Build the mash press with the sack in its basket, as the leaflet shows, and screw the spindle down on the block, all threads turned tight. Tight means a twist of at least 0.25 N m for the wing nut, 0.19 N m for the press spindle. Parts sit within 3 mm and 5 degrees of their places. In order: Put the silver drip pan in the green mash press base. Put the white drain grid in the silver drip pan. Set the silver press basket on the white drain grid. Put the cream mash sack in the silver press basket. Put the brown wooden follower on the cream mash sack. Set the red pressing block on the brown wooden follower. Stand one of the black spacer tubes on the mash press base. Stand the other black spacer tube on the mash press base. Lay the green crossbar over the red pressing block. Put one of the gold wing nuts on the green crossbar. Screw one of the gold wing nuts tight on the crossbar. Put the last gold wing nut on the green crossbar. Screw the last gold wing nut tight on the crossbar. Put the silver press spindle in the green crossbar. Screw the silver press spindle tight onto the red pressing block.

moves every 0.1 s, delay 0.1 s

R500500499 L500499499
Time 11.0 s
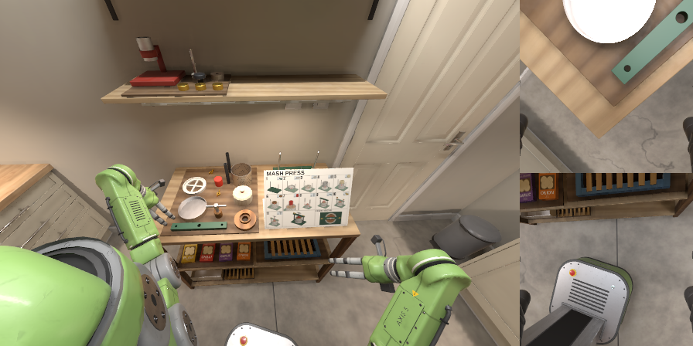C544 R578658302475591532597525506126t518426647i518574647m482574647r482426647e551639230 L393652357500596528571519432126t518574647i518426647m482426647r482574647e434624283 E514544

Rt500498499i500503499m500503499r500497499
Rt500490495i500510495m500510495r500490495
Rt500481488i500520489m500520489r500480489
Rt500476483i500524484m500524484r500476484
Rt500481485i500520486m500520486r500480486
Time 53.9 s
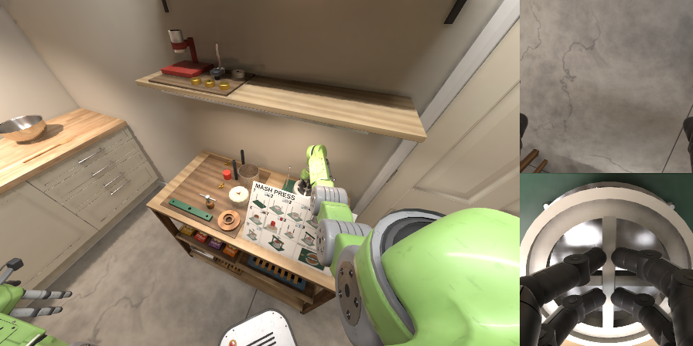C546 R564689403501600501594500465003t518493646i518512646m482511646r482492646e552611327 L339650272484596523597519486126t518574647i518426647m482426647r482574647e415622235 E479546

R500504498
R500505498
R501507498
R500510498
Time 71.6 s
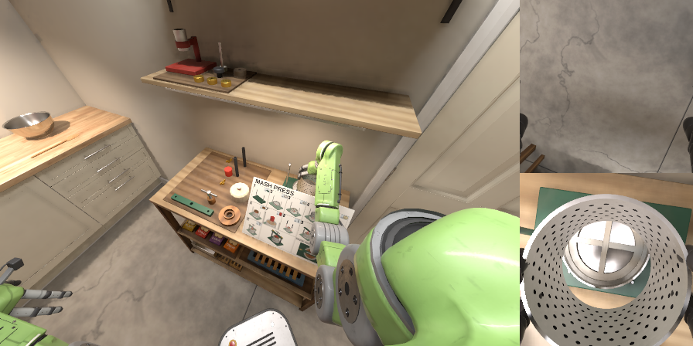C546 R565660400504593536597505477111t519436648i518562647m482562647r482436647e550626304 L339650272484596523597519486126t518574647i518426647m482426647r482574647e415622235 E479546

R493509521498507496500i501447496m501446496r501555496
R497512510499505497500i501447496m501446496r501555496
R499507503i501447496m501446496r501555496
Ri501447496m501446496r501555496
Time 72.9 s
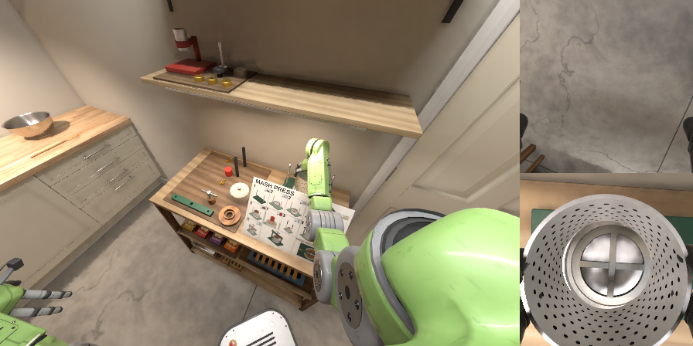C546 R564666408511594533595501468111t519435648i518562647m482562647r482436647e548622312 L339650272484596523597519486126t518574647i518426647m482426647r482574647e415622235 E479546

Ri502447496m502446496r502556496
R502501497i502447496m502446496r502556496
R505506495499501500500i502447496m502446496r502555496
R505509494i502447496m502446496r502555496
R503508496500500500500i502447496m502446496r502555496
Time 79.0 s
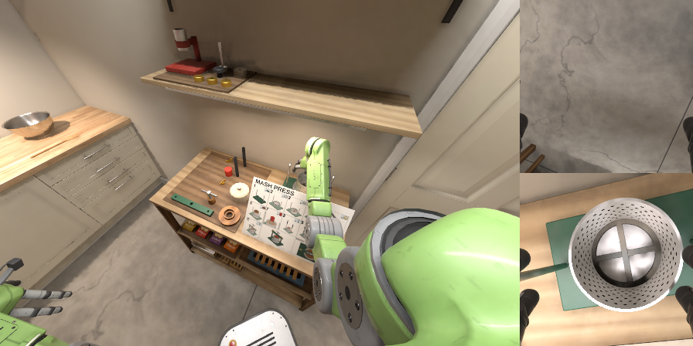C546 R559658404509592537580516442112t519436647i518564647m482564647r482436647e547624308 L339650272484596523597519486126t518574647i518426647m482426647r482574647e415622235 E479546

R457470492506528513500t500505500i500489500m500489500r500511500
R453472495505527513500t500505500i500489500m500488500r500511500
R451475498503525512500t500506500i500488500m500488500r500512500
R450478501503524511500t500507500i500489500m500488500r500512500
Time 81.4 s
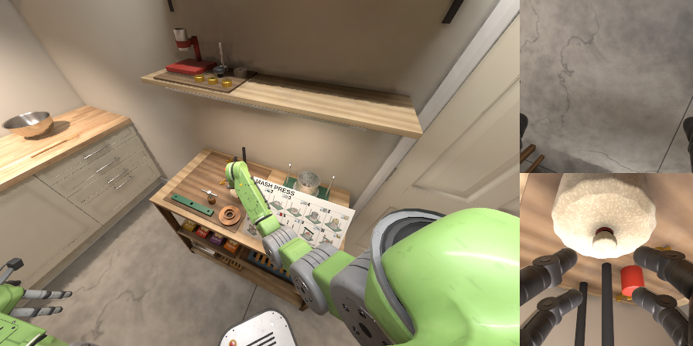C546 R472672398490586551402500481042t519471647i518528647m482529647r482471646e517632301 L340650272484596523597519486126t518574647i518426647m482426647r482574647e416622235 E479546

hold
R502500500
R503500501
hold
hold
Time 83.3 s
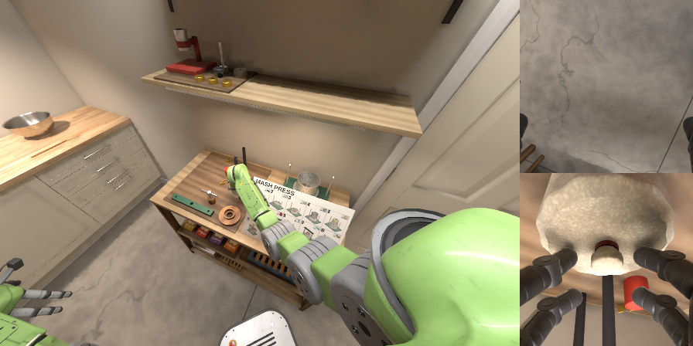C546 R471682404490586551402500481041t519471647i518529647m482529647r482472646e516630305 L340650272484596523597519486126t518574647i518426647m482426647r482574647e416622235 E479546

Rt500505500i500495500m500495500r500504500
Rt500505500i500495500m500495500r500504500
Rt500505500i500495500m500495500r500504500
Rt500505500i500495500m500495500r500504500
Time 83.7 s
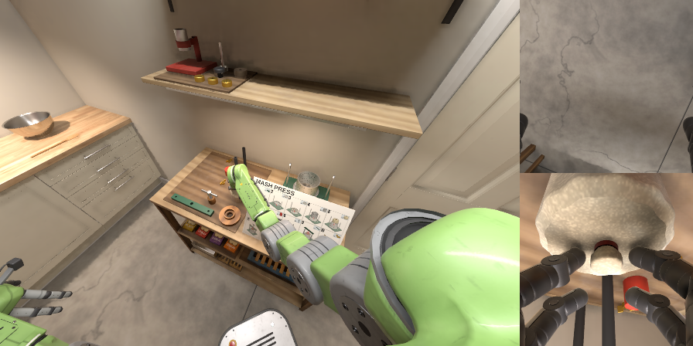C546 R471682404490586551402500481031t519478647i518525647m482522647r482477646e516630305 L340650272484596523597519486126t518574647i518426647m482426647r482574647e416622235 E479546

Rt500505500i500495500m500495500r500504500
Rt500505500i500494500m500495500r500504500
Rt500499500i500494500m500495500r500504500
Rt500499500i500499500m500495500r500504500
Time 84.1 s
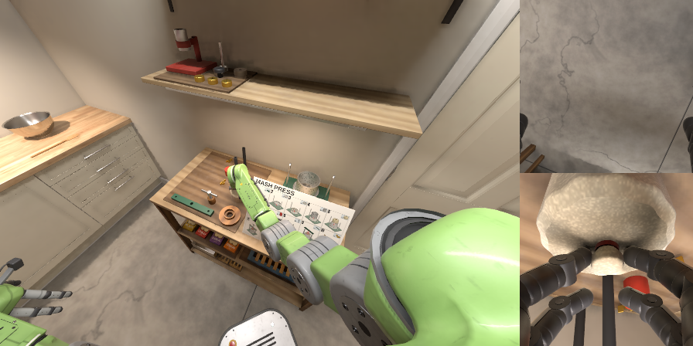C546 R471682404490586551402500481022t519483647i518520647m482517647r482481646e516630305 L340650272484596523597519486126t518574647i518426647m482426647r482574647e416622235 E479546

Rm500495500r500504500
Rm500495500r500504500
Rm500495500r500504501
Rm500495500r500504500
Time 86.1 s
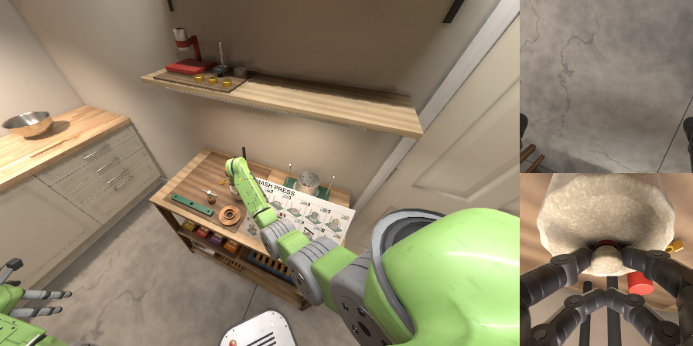C546 R473671404493587549401500486018t519484646i518518646m482503646r482493646e516629306 L340650272484596523597519486126t518574647i518426647m482426647r482574647e416622234 E479546

R536450503495514498500t499528484i500460476m500463471r500537473
R546456502495516498500t499529483i500459474m500462469r500538471
R554464498496516497500m500462470
R558471494497516496500i500458474
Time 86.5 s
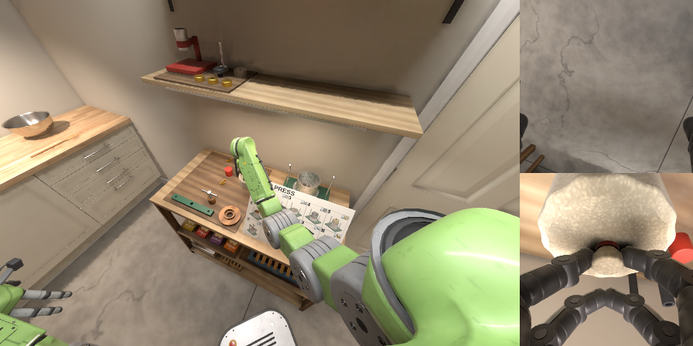C546 R489652405505590544400503507017t518485646i518518646m482503645r482494645e517623311 L340650272484596523597519486126t518574647i518426647m482426647r482574647e416622235 E479546

R559478488498517496500
R560484483499517496500
R560490480500517496500
R559494479501517496500
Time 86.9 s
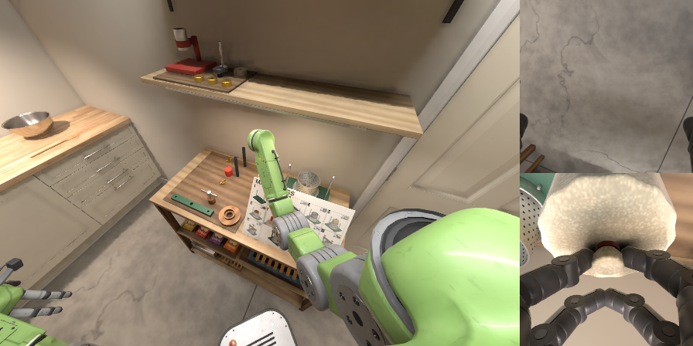C546 R515645399520590540405508530017t518485646i518518646m482503645r482494645e524624310 L340650272484596523597519486126t518574647i518426647m482426647r482574647e416622234 E479546

R558496481502517496500
R556497486502518497500
R550495499503518498500
R543493512504518499500
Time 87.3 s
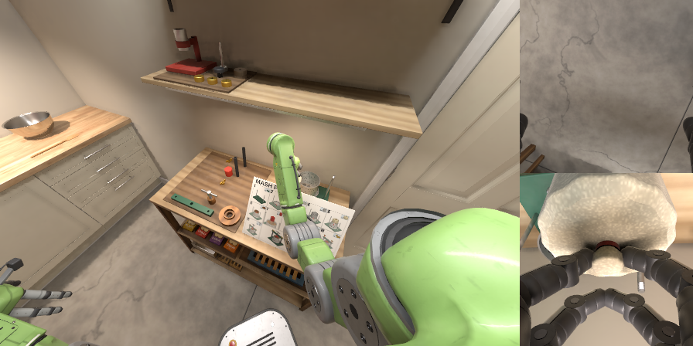C546 R539644393533587536416510554017t518485646i518518646m482503645r482494645e532628305 L339650272484596523597519486126t518574647i518426647m482426647r482574647e415622235 E479546

R537492527505519501500
R533494535505520503500
R528499529505517503500
R523504518504512503500
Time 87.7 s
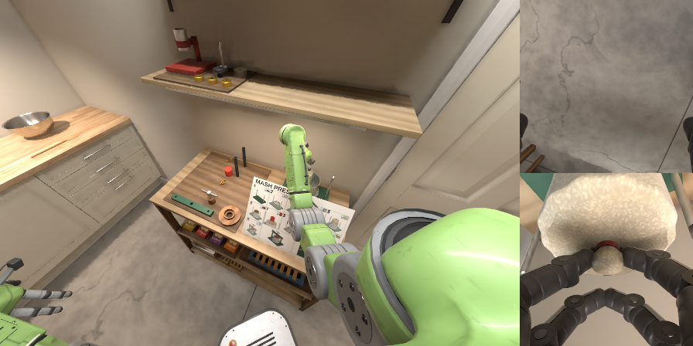C546 R555643405541586531434504575017t518485646i518518646m482503645r482494645e536623314 L339650272484596523597519486126t518574647i518426647m482426647r482574647e415622235 E479546

R514503507503507502500
hold
hold
hold
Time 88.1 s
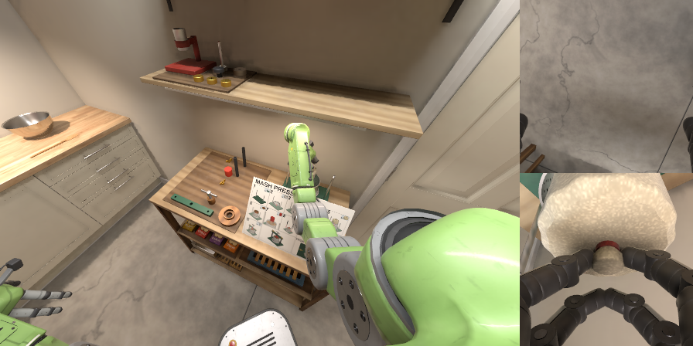C546 R560645408541586530441500581017t518485646i518518646m482503645r482494645e538621318 L339649272484596523597519486126t518574647i518426647m482426647r482574647e415622234 E479546

hold
hold
R499498500
R499497499
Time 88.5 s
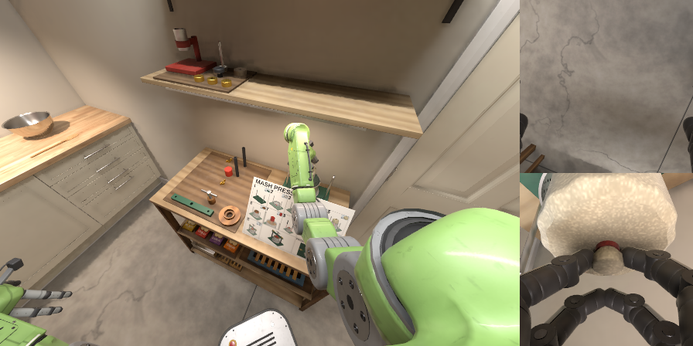C546 R560645408542586530441500581017t518485646i518518646m482503645r482494645e538621318 L339650272484596523597519486126t518574647i518426647m482426647r482574647e415622234 E479546

hold
hold
hold
hold
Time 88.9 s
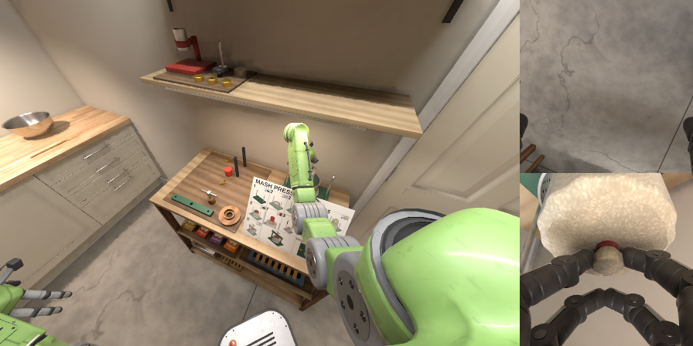C546 R559644408542586530441500581017t518485646i518518646m482503645r482494645e538621318 L339650272484596523597519486126t518574647i518426647m482426647r482574647e415622235 E479546

R508499498500512500500
R516500497500523500500
R518500497500526500500
R516500497500523500500
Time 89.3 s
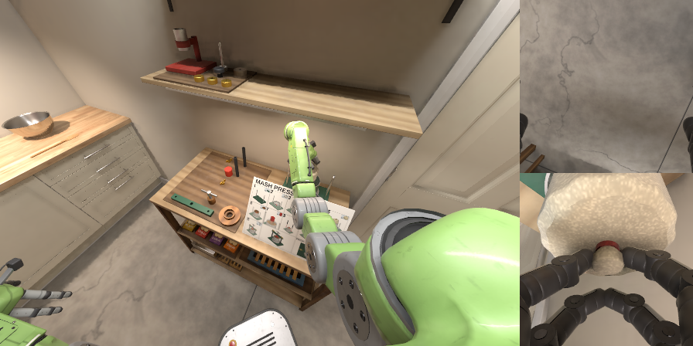C546 R564645408547586520461500592017t518485646i518518646m482503645r482494645e538618321 L339650272484596523597519486126t518574647i518426647m482426647r482574647e415622235 E479546

R511501497500515501500t501528485i499458473
R506503497500509501500
R502503497
R500504497
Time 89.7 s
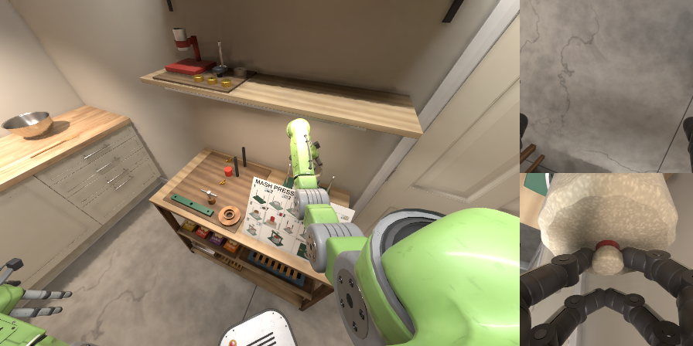C547 R568648407550586509481500598017t519485646i518518646m482503645r482494645e539613326 L339650272484596523597519486126t518574647i518426647m482426647r482574647e415622234 E479546

R500503498501500500500
R500503499
R499503499
R499504498
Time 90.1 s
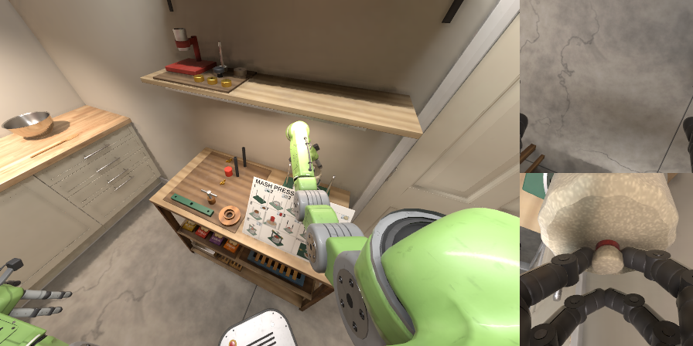C546 R569650407551586510481500598017t520485646i518518646m482503645r482494645e540614325 L339650272484596523597519486126t518574647i518426647m482426647r482574647e415622234 E479546

R500507498
R500511498
R500517498
R499524498
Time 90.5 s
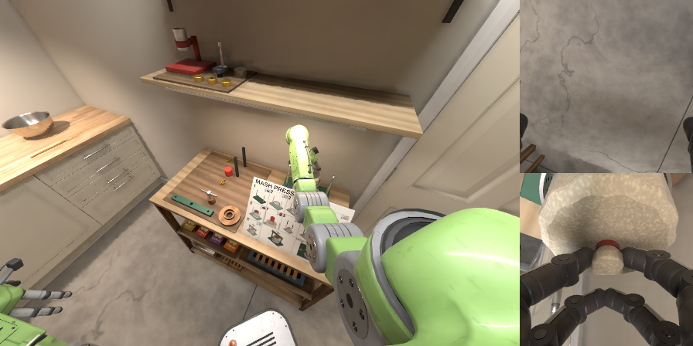C546 R569655407551586510481500598017t520485646i518518646m482503645r482494645e540616325 L339650272484596523597519486126t518574647i518426647m482426647r482574647e415622234 E479546

R500528498
R500529498
R500525499
R499520499
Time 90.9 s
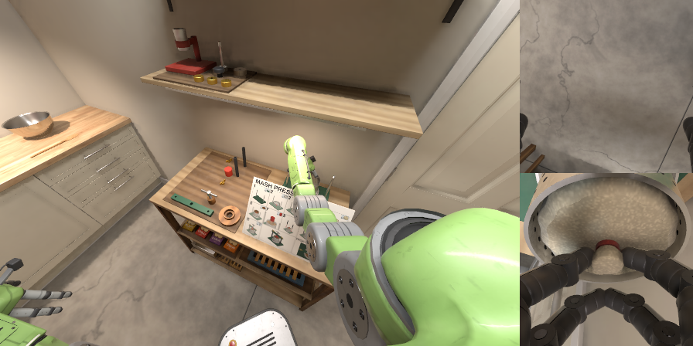C546 R569669407551586509481500598017t520485646i518518646m482503645r482494645e540618323 L339650272484596523597519486126t518574647i518426647m482426647r482574647e415622234 E479546

R499513498
R500507498
R500501498
hold
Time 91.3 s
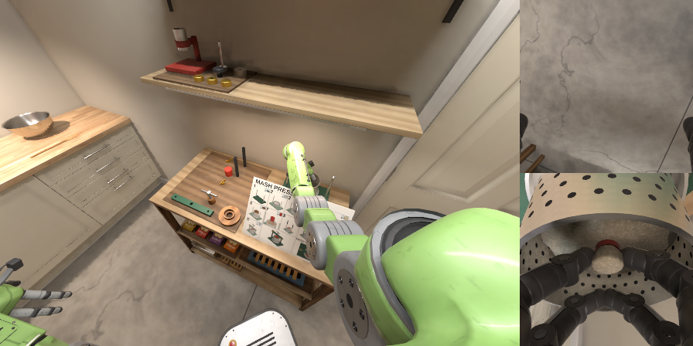C546 R568675407551586510481500598017t520485646i518518646m482503645r482494645e540619323 L339650272484596523597519486126t518574647i518426647m482426647r482574647e415622234 E479546

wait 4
R500497498
hold
hold
R500498498t499515493i500476489m500478487r500522488
Rt500501500i500499500m500499500r500501500
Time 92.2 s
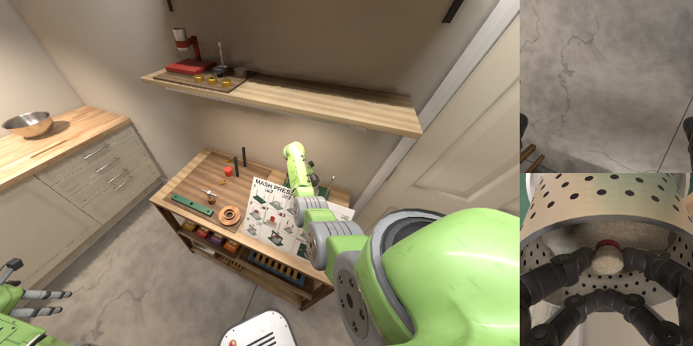C546 R568675407550586510481500598017t520485646i518518646m482503645r482494645e540619323 L339650272484596523597519486126t518574647i518426647m482426647r482574647e415622234 E479546

Rt500499500i500501500m500501500r500499500
Rt500499500i500501500m500501500r500499500
Rt500499499i500501499m500501499r500499499
Rt500498499i500502499m500502499r500498499
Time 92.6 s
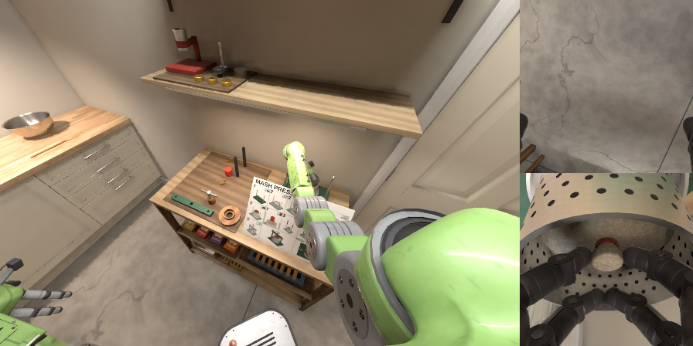C546 R569675407550586510481500598022t519482646i518520647m482506646r482491646e540619323 L339650272484596523597519486126t518574647i518426647m482426647r482574647e415622235 E479546

Rt500492500i500507500m500511500r500489500
Rt499493501m500516501r500487501
Rt499496501i500503500
Rt499501500i500499500m500509500
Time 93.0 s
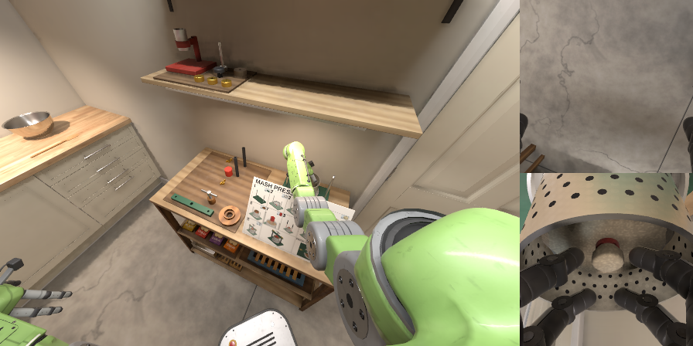C546 R568675407550586510481500598035t519476646i518526647m482517646r482481646e540619323 L339650272484596523597519486126t518574647i518426647m482426647r482574647e415622235 E479546

R501496498t500502500i500497500m500504500r500497500
R501488498
R501480499
R500475499
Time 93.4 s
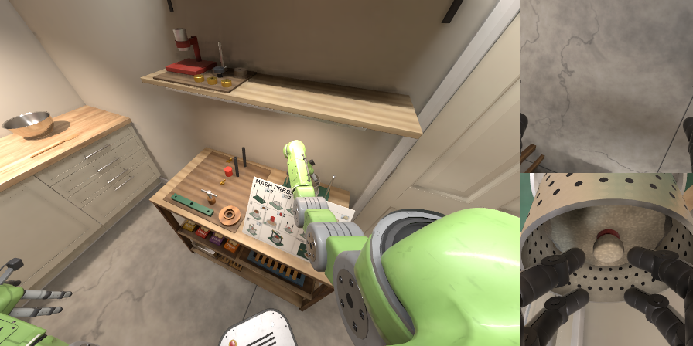C546 R569672407550586510481499598031t519477646i518524647m482522646r482477646e540619323 L339650272484596523597519486126t518574647i518426647m482426647r482574647e415622235 E479546

R500479499
R500490499
R501497499
hold
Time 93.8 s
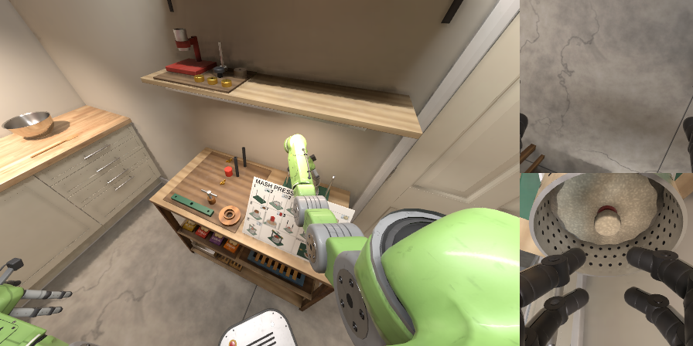C546 R568665407550586510481500598030t519477646i518523647m482522646r482477646e540618324 L339650272484596523597519486126t518574647i518426647m482426647r482574647e415622235 E479546

hold
hold
hold
R501500499
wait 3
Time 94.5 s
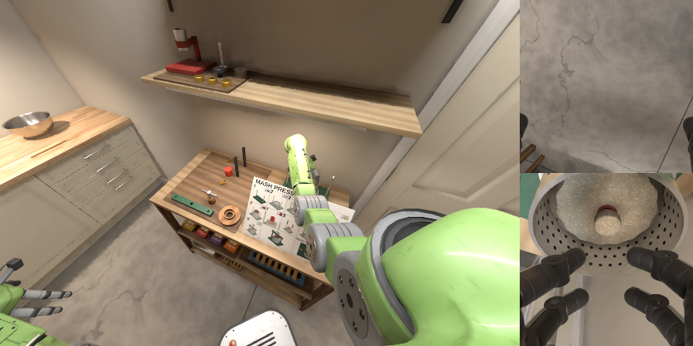C546 R569665407550586510481500598030t519477646i518523647m482522646r482477646e540618324 L339650272484596523597519486126t518574647i518426647m482426647r482574647e415622235 E479546

R499497498497488502500t500494500i500505500m500506500r500494500
R497494496494475504500t500488500i500511500m500512500r500489500
R493490493492467504500t500484500i500516500m500517500r500484500
R488485491492462504500t500485500i500516500m500516500r500485500
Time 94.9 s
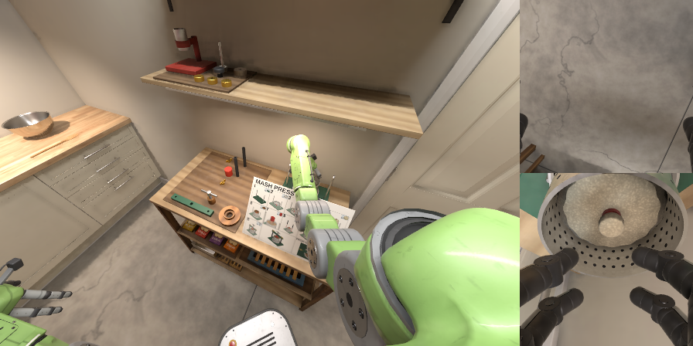C546 R567664406544588517457504590045t519469647i518530647m482530647r482470647e541621321 L339650272484596523597519486126t518574647i518426647m482426647r482574647e416622235 E479546

R482480489493458502500r500489500
R478477488494457500500
R474475487494457498500i500502500
R471474487495457497500
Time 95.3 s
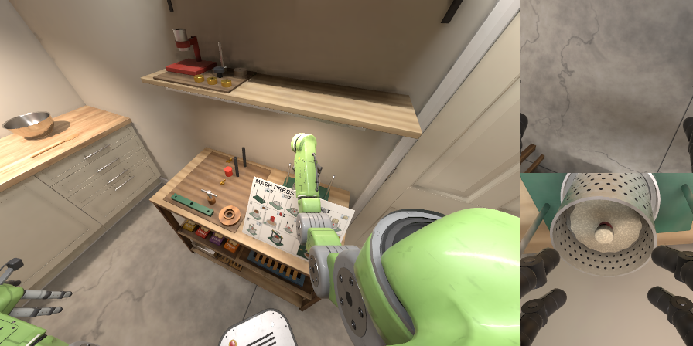C546 R558655403527591530412511546069t519457647i518543647m482542647r482458647e542627313 L339650272484596523597519486126t518574647i518426647m482426647r482574647e415622235 E479546

R468473487497456495500
R465471486498456493500
R461471486498456490500
R458471486498456488500
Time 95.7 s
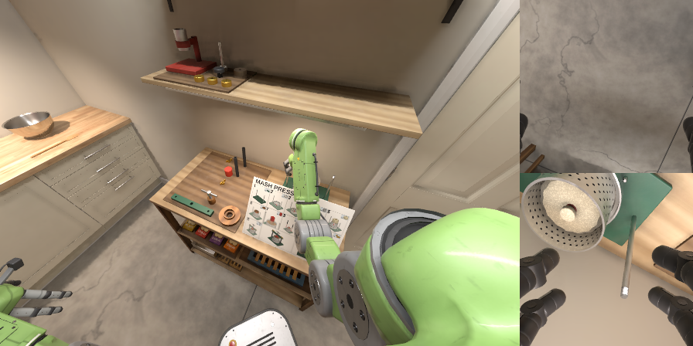C546 R543643397512591540404521482070t519457647i518543647m482543647r482457647e540627307 L339650272484596523597519486126t518574647i518426647m482426647r482574647e415622235 E479546

R455473486497455487500
R453474486497455486500
R452477486497456485500
R451481487497456484500
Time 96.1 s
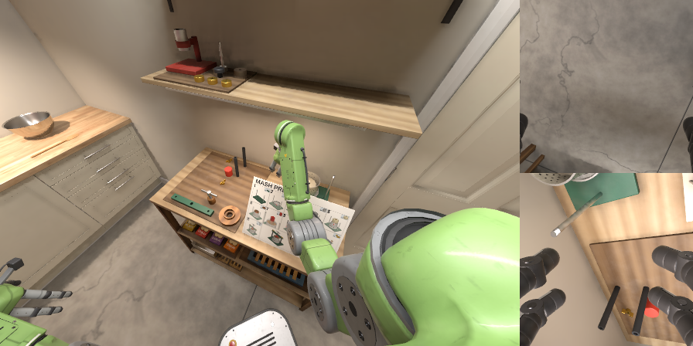C546 R522631391503591542443536426070t519457647i518543647m482543647r482457647e534623305 L339650272484596523597519486126t518574647i518426647m482426647r482574647e415622235 E479546

R451486487496455484500
R453491486496456484500
R454498486496456484500
R456504486495456484500
